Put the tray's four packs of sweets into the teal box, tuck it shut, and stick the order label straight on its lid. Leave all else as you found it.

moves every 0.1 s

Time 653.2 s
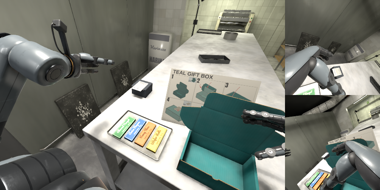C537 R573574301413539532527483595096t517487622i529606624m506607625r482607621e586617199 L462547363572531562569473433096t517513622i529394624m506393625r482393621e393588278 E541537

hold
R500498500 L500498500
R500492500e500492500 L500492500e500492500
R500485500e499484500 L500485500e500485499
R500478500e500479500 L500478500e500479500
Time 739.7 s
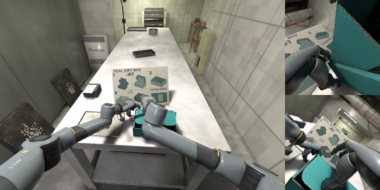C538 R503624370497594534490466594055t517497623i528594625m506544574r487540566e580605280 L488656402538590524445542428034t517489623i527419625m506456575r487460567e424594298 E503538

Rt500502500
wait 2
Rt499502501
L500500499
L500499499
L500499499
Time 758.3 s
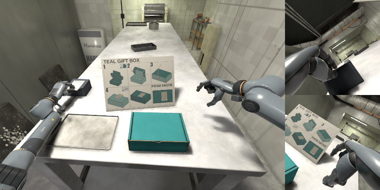C538 R572594363474592528474465590044t517505624i527587625m506544575r487540567e625569245 L388617415514557581496582443005t517464624i524443625m506441624r487460567e404602279 E503538

Lt501492497i500505498m500504499r500500499
Lt502485494i499508496m500507497r500500497
Lt502481493i499511496m500509496
L500502501500500500500t502485494r500500497
L500502501i499512496m500509496r500500497
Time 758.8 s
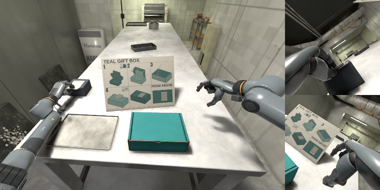C538 R572594363473592528474465590044t517505624i527587625m506544575r487540567e624569245 L388616415514557581496582443000t517458622i524443625m506442624r487460564e404602280 E503538

L500500500i499512495r500500497
L500497500r500500497
L500494500r500500497
L500489499
L500483496t502488495m500506497r500499498
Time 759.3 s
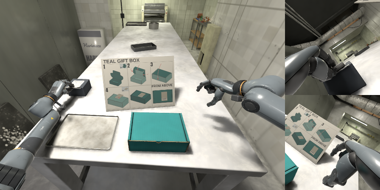C538 R572594362474592528474465590044t517505624i527587625m506544575r487540567e625569244 L388614415514557581496582443000t517457622i524445624m506444623r487460559e402601279 E503538

L500479494
L500475492
L500473490r500499499
L499471486
L498471482
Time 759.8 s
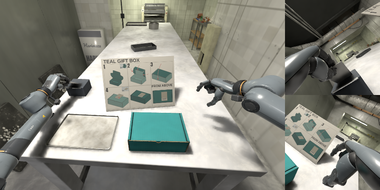C538 R572594362473592528474465590044t517505624i527587625m506544575r487540567e625569244 L388600410514557581496582443000t517457622i524445624m506445623r487458557e394598271 E503538

L498473479
L499477479
L499483483
L500488488
L500494494
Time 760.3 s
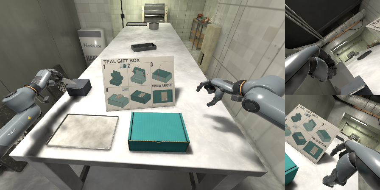C538 R572594363473592528474465590044t517505624i527587625m506544575r487540567e625569244 L387589400514557581496582443000t517457622i524445624m506445623r487458557e385594261 E503538

L500498498
hold
hold
B496500500
B485500500
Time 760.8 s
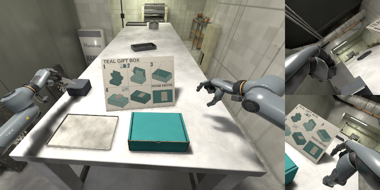C538 R572594362474592528474465590044t517505624i527587625m506544575r487540567e625569244 L387589400514557581496582443000t517457622i524445624m506445623r487458557e384593260 E503538

Lt502490496m500506496r500499499 B470500500
L500496494 B457500500
B448500500
B443500500
B445500500
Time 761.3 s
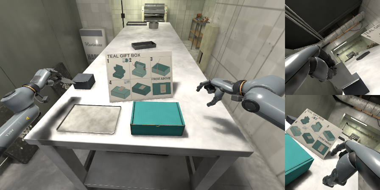C538 R572594363474592528474465590044t517505624i527587625m506544575r487540567e625569245 L387588400514557581496582443000t517457622i524446624m506445623r486457556e384593261 E503538

B452500500
B463500500
B478500500
hold
hold
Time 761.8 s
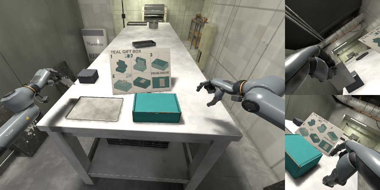C538 R572593363474592529474465590044t517505624i527587625m506544575r487540567e625569246 L387588400514557581496582443000t517457622i524446624m506445623r486457556e384594262 E503538

hold
hold
hold
R496499502500499501500 L506498496
R492502510500497502500 L513499497
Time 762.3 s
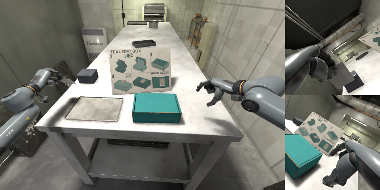C538 R571594364473592528474465590044t517505624i527587625m506544575r487540567e624570246 L388588400514557581496582443000t517457622i524446624m506445623r486457556e385594261 E503538

R485505520500495504500 L524501498
R480506528499493506500 L533500497500499499500
R473506534499490508500 L542499494
R468507538500489509500 L548498492i499511495m500506497
R465508541500489509500 L551499491
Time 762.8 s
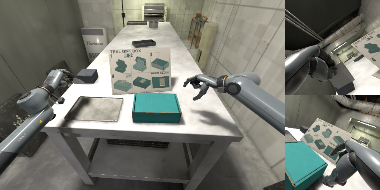C538 R560597376460589522466463587044t517505624i527587625m506544575r487540567e616579264 L404588397514557581497582443000t517457622i524446624m506445623r486457556e387599258 E503538

R466508542500489509500 L551500492500500499500
R469508537500490508500 L549500493
R475506530500492507500 L548500493e511510505
R482504521500494505500 L548499492500500500500
R488502513500496503500 L548499491
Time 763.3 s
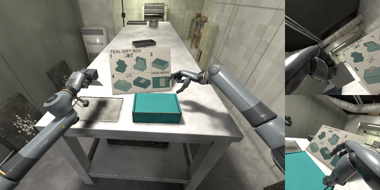C538 R543601396444582512456458579044t517505624i527587625m506544575r487540567e597583285 L433588392514557581498582443000t517457622i524446624m506445623r486457556e394606259 E503538

R495501506 L549499491500500499500
L549500492
L548500492e519510512
L548499492500500500500e520509513
L548500492e523510513
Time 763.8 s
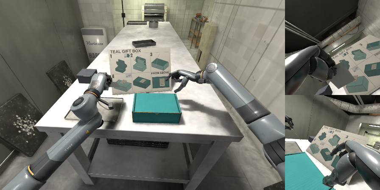C538 R542601397443581511455458579044t517505624i527587625m506544575r487540567e595582287 L459588388514557581499582443000t517457622i524446624m506445623r486457556e405612265 E503538

L548500493e526510513
L548500493e527508512
L548501492e529507512
L547500492500500499500e530507512
L547500492e531506512
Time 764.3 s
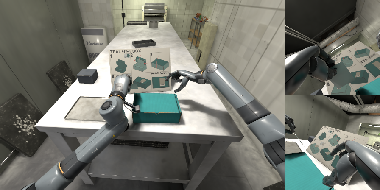C538 R542601397443581511455458579044t517505624i527587625m506544575r487540567e595582287 L483589384514557581499582443000t517457622i524446624m506445623r486457556e420617272 E503538

L547500492e531503512
L547500493e532501511
L548500493500500500500e533500511
L547500492t502490497i499511495e531498511
L542500493e521492516
